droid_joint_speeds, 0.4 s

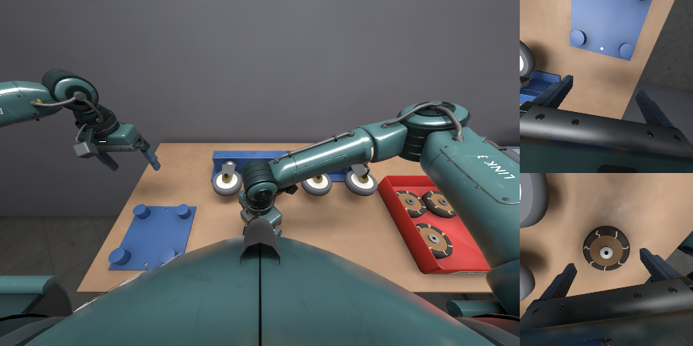R joints 84 14 -107 114 77 -76 -27, 310 2 80, 1 0 -100, -77 -64 -1, 110. L joints 106 68 -110 105 -85 83 36, 433 350 192, 1 -1 -100, 0 100 -1, 110. Torso joints 446. Base. Head 0 50. Camera 106 0 549, 64 0 -77, 0 -100 0

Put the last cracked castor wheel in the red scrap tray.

[-0.15, -0.04, -0.12, -0.12, -0.17, 0.10, -0.01, 0.00, 0.00, 0.00, 0.00, 0.00, 0.00, 0.00, 0.00, 0.00, 0.000, 0.000, 0.000, 0.000, 0.00, 0.00]
